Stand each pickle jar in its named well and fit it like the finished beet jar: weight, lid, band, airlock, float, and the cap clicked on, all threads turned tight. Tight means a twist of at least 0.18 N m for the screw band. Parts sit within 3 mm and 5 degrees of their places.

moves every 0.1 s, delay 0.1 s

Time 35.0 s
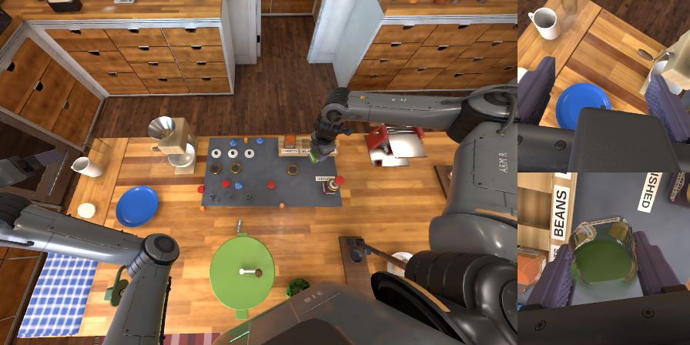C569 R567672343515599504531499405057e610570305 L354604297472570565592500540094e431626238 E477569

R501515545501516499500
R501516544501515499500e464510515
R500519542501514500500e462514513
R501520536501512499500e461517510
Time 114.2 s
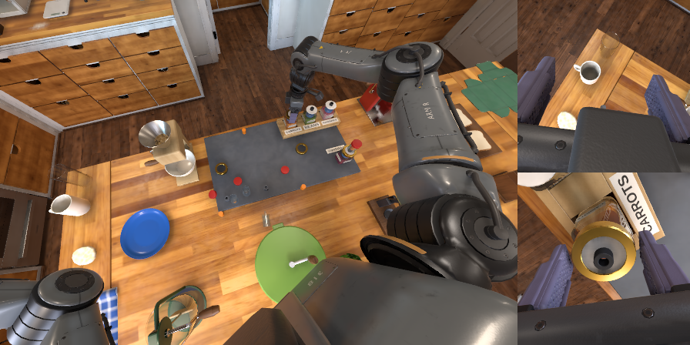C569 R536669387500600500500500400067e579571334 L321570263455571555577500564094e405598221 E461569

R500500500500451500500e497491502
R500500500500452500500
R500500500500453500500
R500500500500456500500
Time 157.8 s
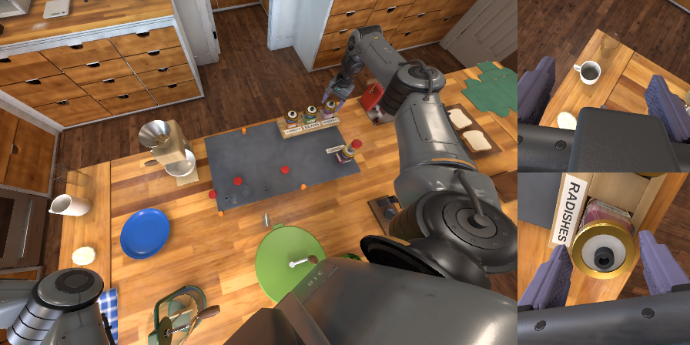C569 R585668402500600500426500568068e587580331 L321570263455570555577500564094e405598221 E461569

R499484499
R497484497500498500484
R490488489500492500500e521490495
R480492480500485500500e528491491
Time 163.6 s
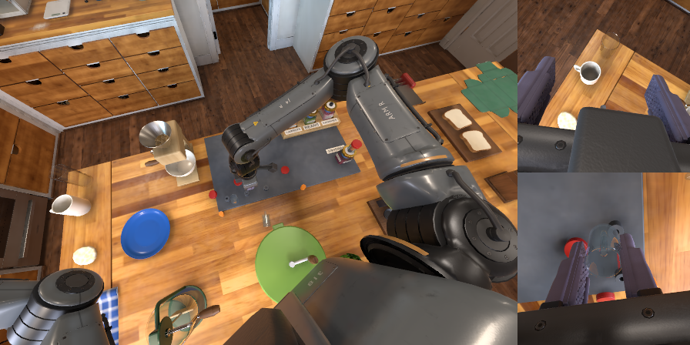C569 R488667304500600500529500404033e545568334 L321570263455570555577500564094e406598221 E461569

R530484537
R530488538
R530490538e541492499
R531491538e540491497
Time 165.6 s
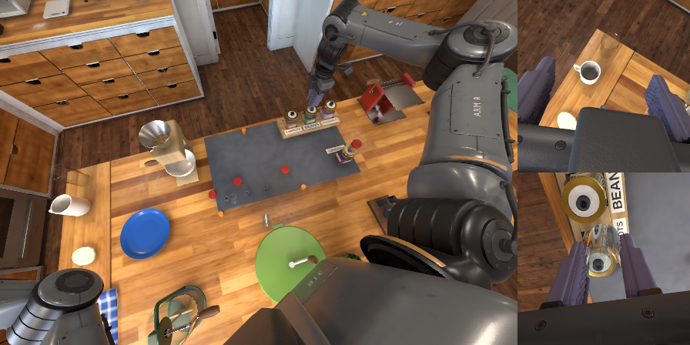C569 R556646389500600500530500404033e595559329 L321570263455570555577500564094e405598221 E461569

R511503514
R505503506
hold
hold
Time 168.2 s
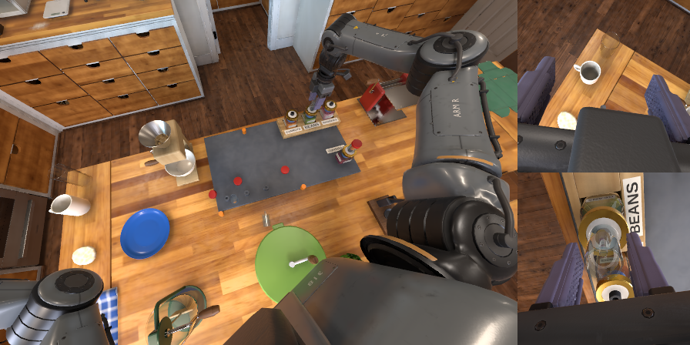C569 R561658394500600500530500404045e590564331 L321570263455571555577500564094e405598221 E461569

R500481500
R499477499
R493478492500499500507e505487497
R484484481
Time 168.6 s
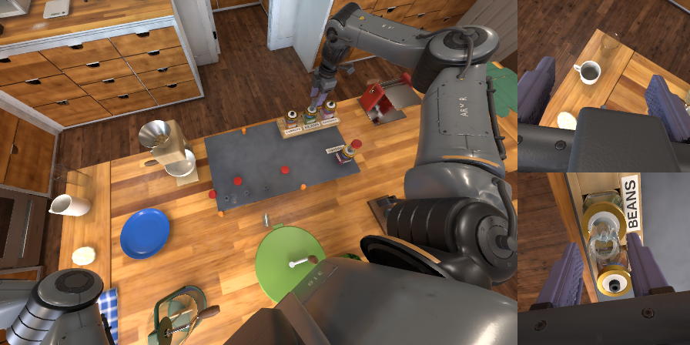C569 R560650394500600500530500404045e592561331 L321570263455570555577500564094e405598221 E461569

R475492471
R470499463499499500500
R467502460500498500500
R466504460500498500500
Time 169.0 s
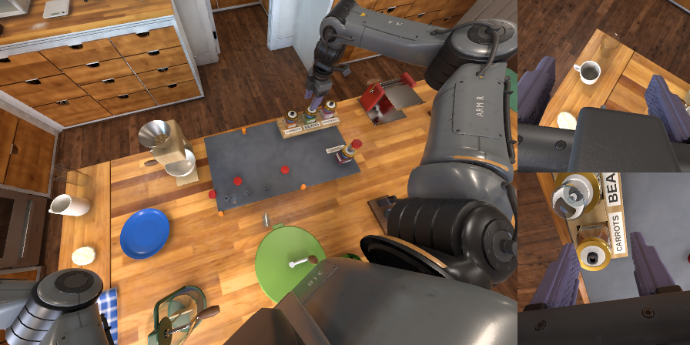C569 R550646382500600500531500405052e596558329 L321570263455571555577500564094e405598221 E461569

R465506460
R466507460499499500500e493498503
R466507460499498500500e487497505
R466506460e484500506
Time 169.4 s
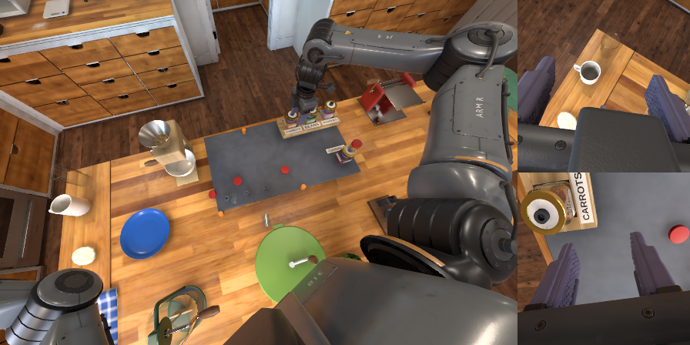C569 R535648364500600500533500406052e595559329 L321570263455571555577500564094e405598221 E461569

R466507460500499500500e483499506
R467507460500498500500
R466506460
R466507461499499501500
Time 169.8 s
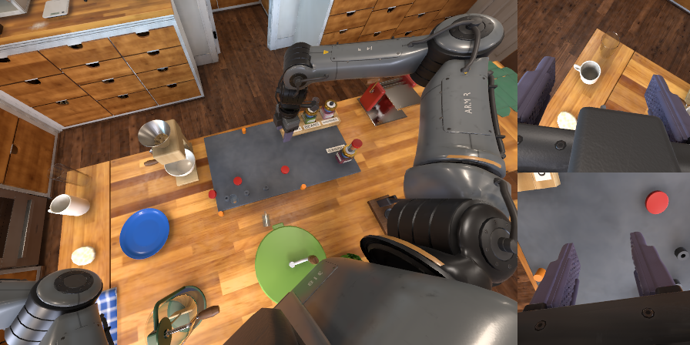C569 R520650346501600501536500407052e587558332 L321570263455571555577500564094e405598221 E461569

R466507461499498501500
R466507460e464499506
R466507460500499500500
R466507460500498500500
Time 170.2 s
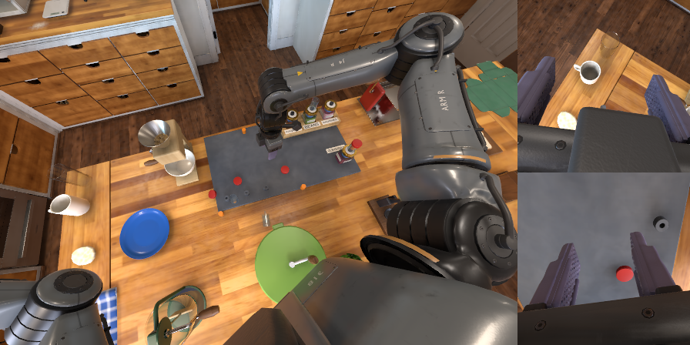C569 R505654328500600500537500407052e572558335 L321569263455571555577500564094e405597221 E461569

R467507460
R466507461500499500500e455504497
R466508461500498500500e453504494
R467509460e453506491
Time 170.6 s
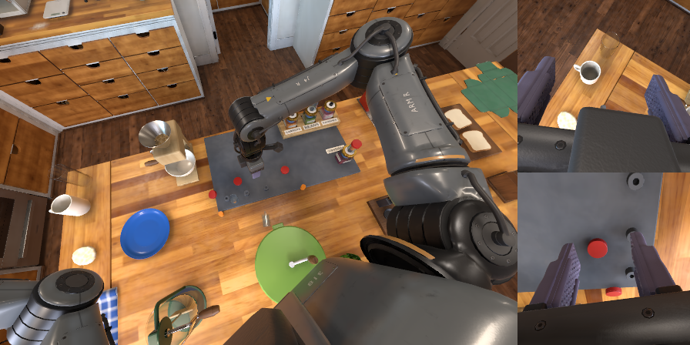C569 R489658311500600500539500408052e552561335 L321570263455570555577500564094e405598221 E461569

R467511462
R469515464500499500500
R476516472
R486515483500499501500
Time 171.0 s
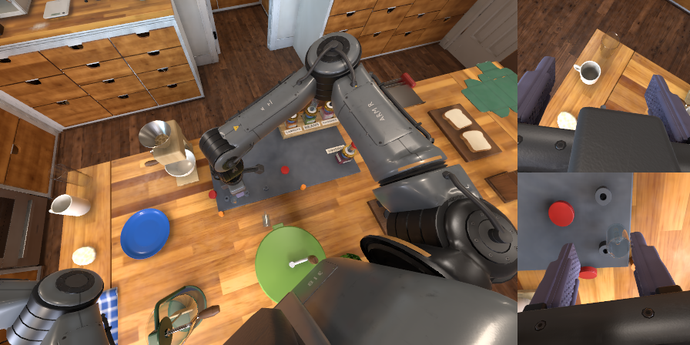C569 R475663293501600500541500409052e531565329 L321570263455571555577500564094e405598221 E461569

R494510493
hold
hold
hold
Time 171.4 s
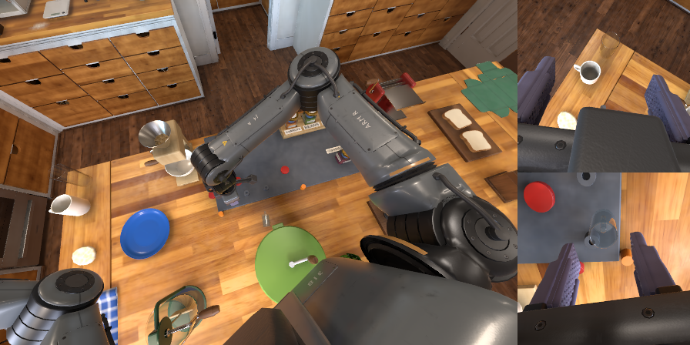C569 R471667289500600500542500409052e526569327 L321570263455571555577500564094e405598221 E461569

hold
R500508500
R500516500
R500523500
R500526501e496513497
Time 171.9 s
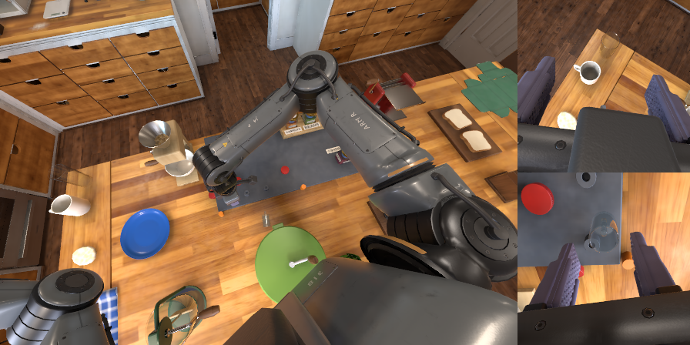C569 R471671289500600500542500409052e526571327 L321570263455570555577500564094e405598221 E461569

R500523500
R500516500
R500509500
R500503500
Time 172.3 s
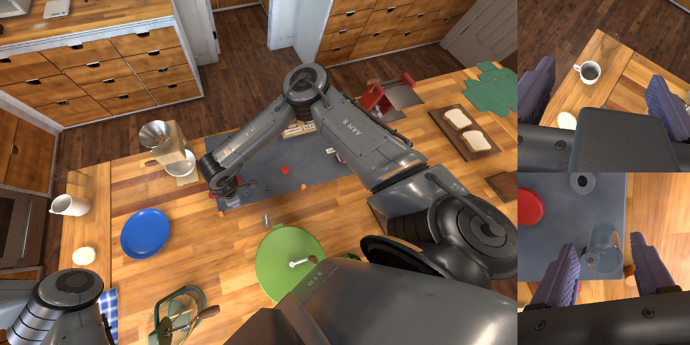C569 R471681289500600500542500409052e524577326 L321570263455571555577500564094e405598221 E461569

hold
R500500500500500500478
hold
hold
hold
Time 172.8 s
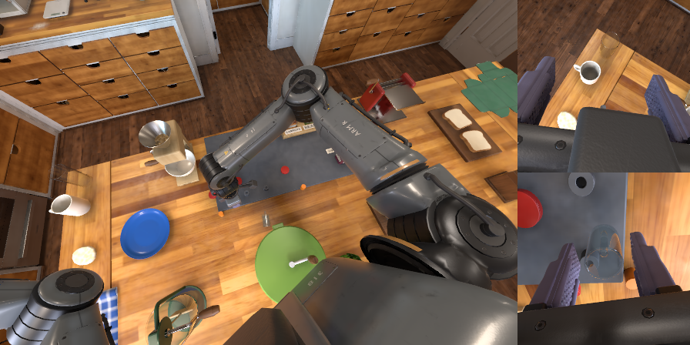C569 R471681289500600500542500409052e524577325 L321570263455571555577500564094e405598221 E461569

hold
hold
R500498500
R500492500
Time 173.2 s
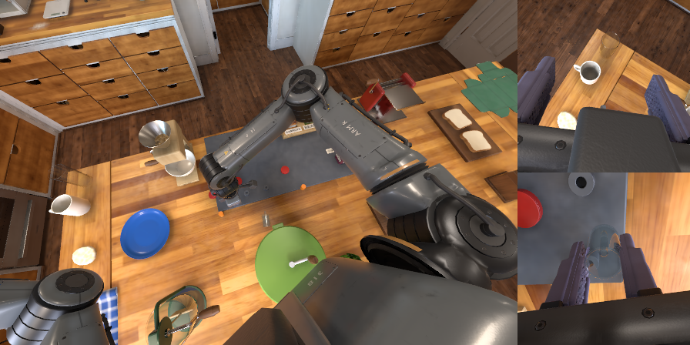C569 R471681289500600500542500409033e524577325 L321570263455571555577500564094e405598221 E461569

R501485501
R504477504
R509471509
R519471519
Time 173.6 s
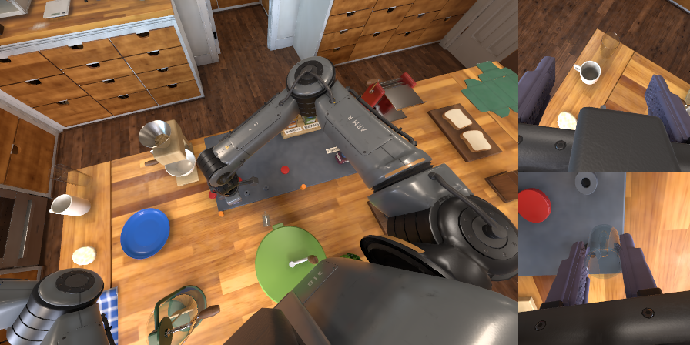C569 R472673290500600500542500409033e526573327 L321570263455571555577500564094e405598221 E461569

R528476528e537479515 Le500500501
R533481533e545481515
R535485535e546486511
R536488535
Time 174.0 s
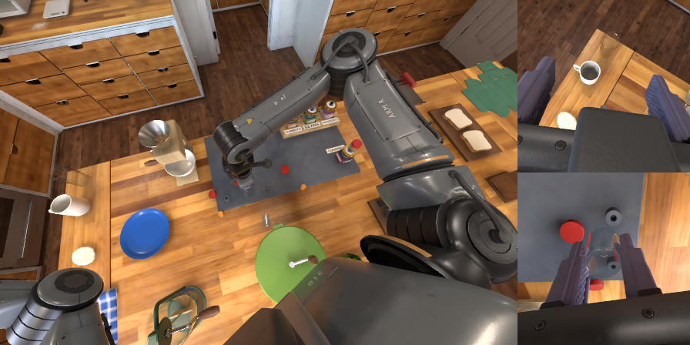C569 R485663303500600500542500409033e542564333 L321570263455570555577500564094e405598221 E461569

R536489535
R536490536
R536491535
R536492535e543494496
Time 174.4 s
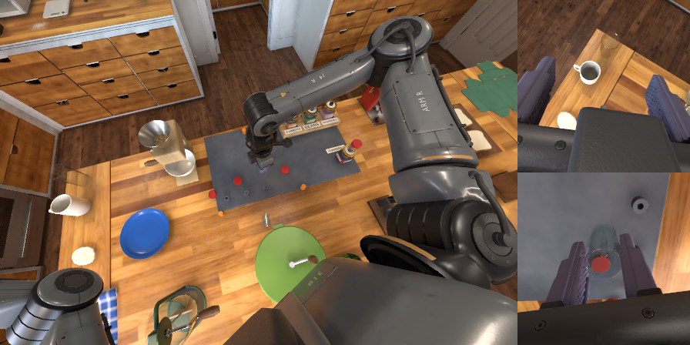C569 R501658319500600500542500409033e564561336 L321570263455570555577500564094e405598221 E461569

R536492536e542493494
R536491536
R536491536
R536491536
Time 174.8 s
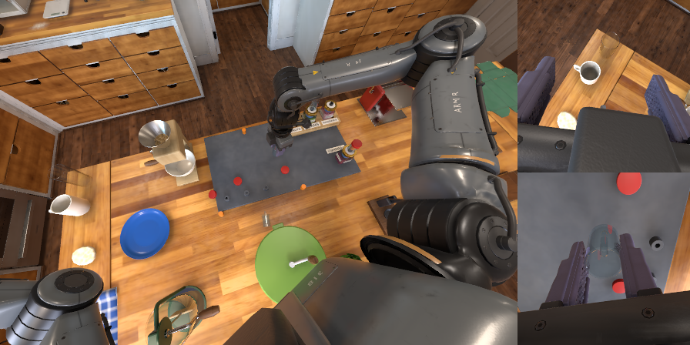C569 R519653337500600500542500409033e588559332 L321570263455570555577500564094e405598221 E461569

R536491536
R536491536
R536491536e522499490
R536491535
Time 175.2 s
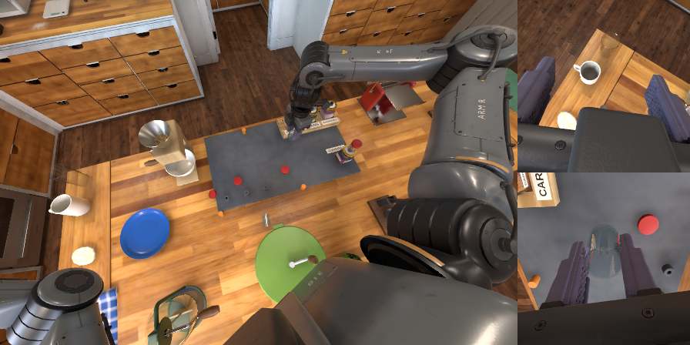C569 R533650351500600500542500409033e598560328 L321570263455571555577500564094e405598221 E461569

R536491536
R536491536
R536491536
R536491536
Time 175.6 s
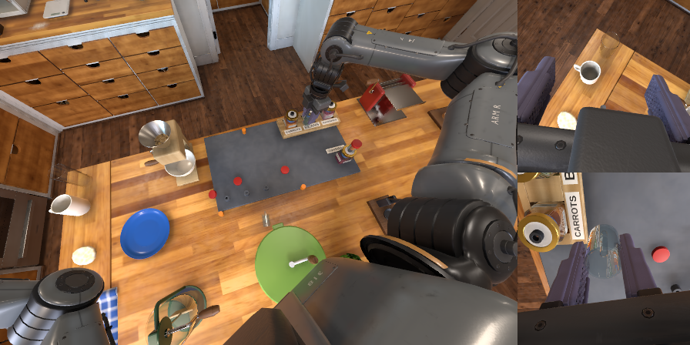C569 R552646369500600500542500409033e607561324 L321570263455570555577500564094e406598221 E461569

R535491535
R535491535e495493502
R536493536e492493504
R536494537
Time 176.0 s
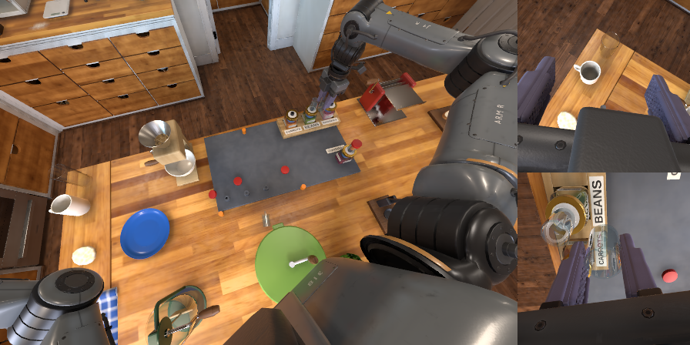C569 R566642383500600500542500409033e606559324 L321570263455571555577500564094e406598221 E461569

R537499535
R533505533
R529511529
R518514519
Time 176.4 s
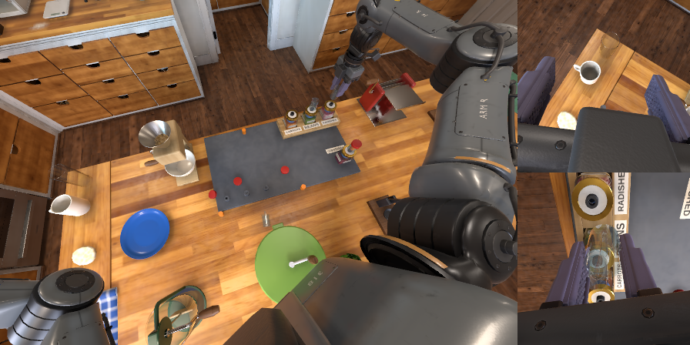C569 R581643398499600500542500409033e599559328 L321570263455570555577500564094e406598221 E461569

R508514509
R502509503
hold
hold
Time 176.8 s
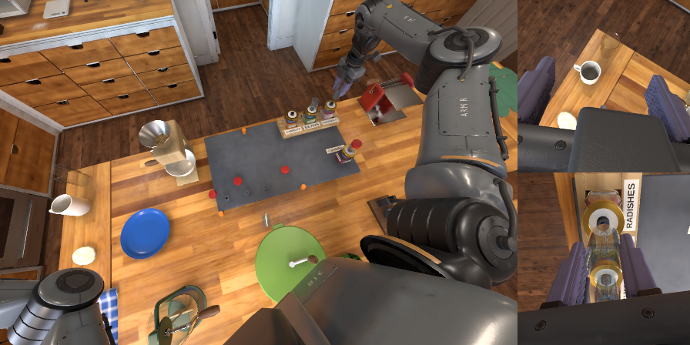C569 R585647402500600500542500409033e593562330 L321570263455571555577500564094e406598221 E461569

hold
R500506500
R500512500
R500514500
R499514501
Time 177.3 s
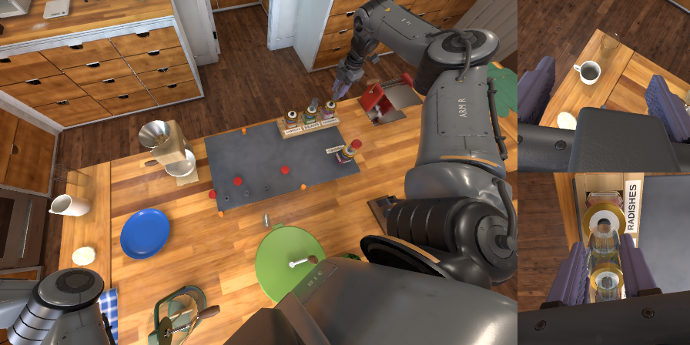C569 R585650402500600500542500409033e593563331 L321570263455571555577500564094e406598221 E461569

R500513500
R500512500
R500511500
R500509500
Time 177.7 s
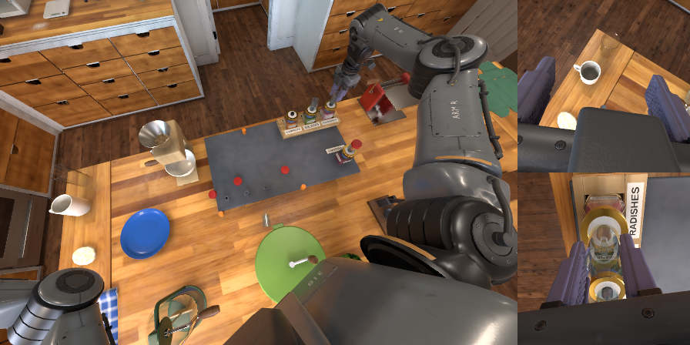C569 R585656402500600500542500409033e592566331 L321570263455571555577500564094e406598221 E461569

R500505500
hold
hold
R500503499500500500512
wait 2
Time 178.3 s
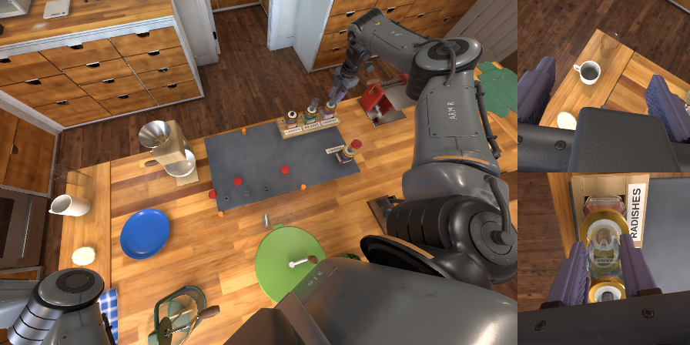C569 R585658402500600500542500409033e592567331 L321570263455570555577500564094e406598221 E461569

hold
hold
hold
R500495500
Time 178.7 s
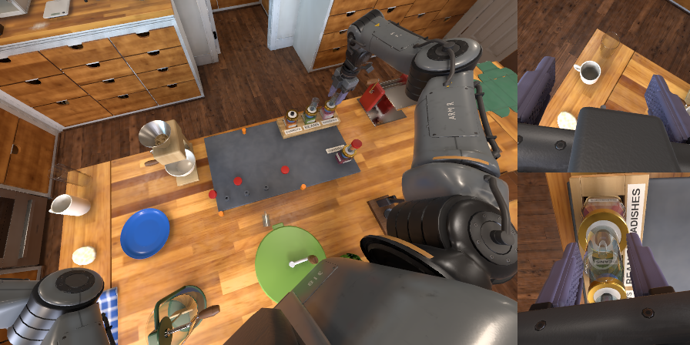C569 R585658402500600500542500409045e592567331 L321570263455570555577500564094e406598221 E461569

R500488500
R499481500
R499476499
R495478492499497500507
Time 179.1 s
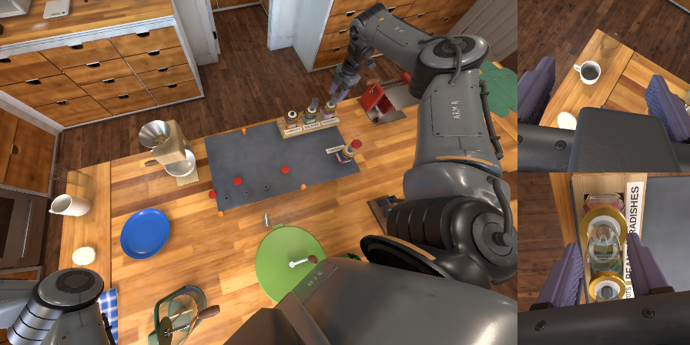C569 R585653402500600500542500409045e593565331 L321570263455570555577500564094e406598221 E461569

R487486480499494500500e522489490
R480495468499491499500e529492486
R475501459498489500500
R472505455497488500500
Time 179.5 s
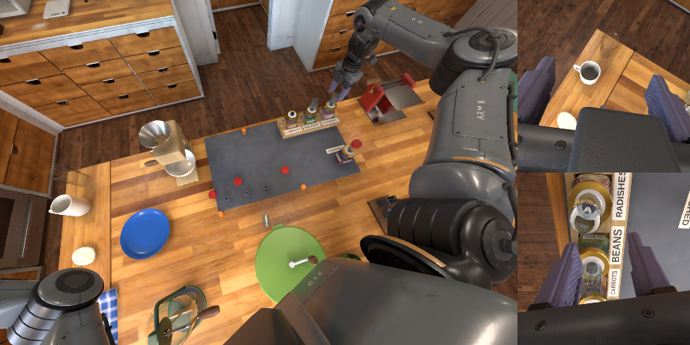C569 R579647393501600499550499413052e602560327 L321570263455570555577500564094e405598221 E461569

R472507455497487500500
R472509455497487501500
R472510455497487501500
R471511454497487501500
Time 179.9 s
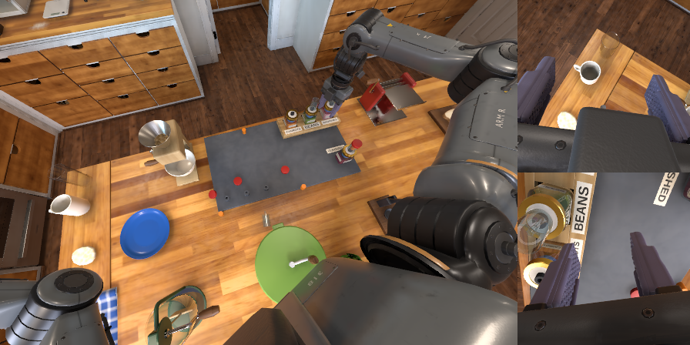C569 R567649374501600496565496424052e610562322 L321570263455571555577500564094e405598221 E461569

R471510455497487501500e501500499
R472511455497487501500e499498501
R472510456497487501500
R472510455497488501500
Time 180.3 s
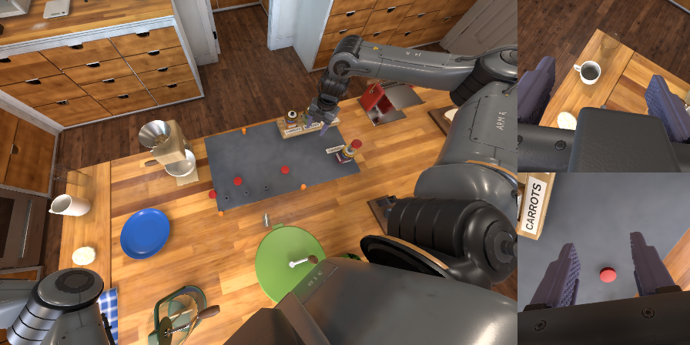C569 R554654353501600493579495439052e612563321 L321570263455570555577500564094e405598221 E461569

R472510455497488501500
R472510456497487501500
R472510456497487502500
R472510456497488502500e476498512
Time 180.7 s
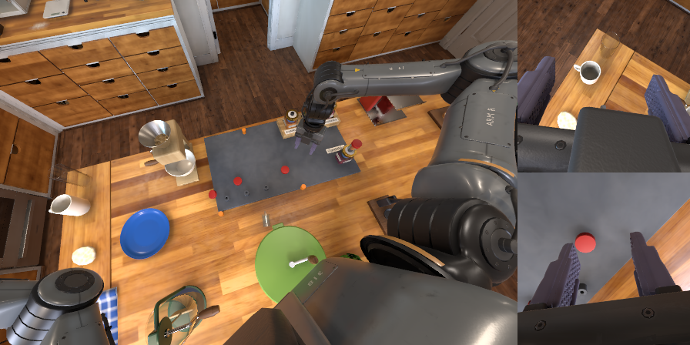C569 R542658333502599489590493456052e606563324 L321570263455571555577500564094e405598221 E461569

R472510455498488502500e471498513
R472510456498487502500e467499514
R472510455497487502500e463501514
R472510456497488502500
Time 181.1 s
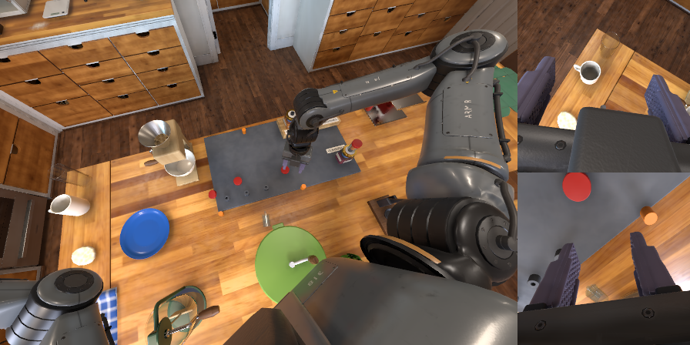C569 R529663313502599486597494475052e594562330 L321570263455571555577500564094e405598221 E461569

R472511456497488502500
R472511456497488502500
R472512456497487502500
R474514458498488502500e448511502
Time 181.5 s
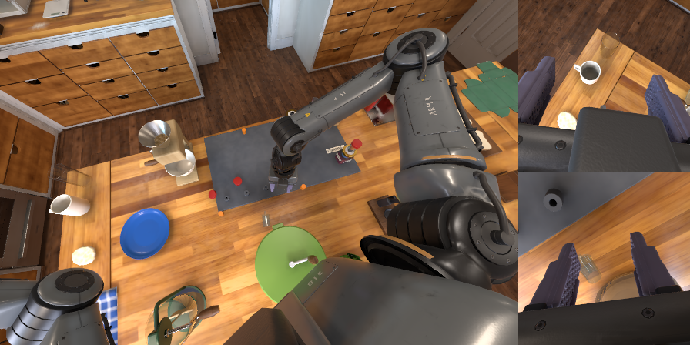C569 R517668293502598482600496494052e573566335 L321570263455571555577500564094e405598221 E461569

R475517460498489502500
R480518469498491502500
R488516481499495502500
R495511493
